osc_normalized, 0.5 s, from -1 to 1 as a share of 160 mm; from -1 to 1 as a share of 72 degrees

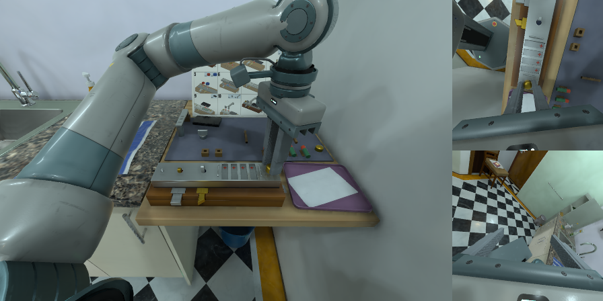R -146 -2 442, -37 78 -51, 60 61 52, 128. L 430 45 83, 0 0 -100, 76 65 0, 24. Base. Head 22 39. Camera 132 33 349, 72 30 -63, 38 -92 0

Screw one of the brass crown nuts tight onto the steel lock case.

[0.000, 0.000, 0.000, 0.000, 0.000, 0.000, -1.00, -0.007, 0.004, 0.012, 0.004, 0.007, -0.012, 0.82, 0.000, 0.000, 0.000, 0.000, 0.000]
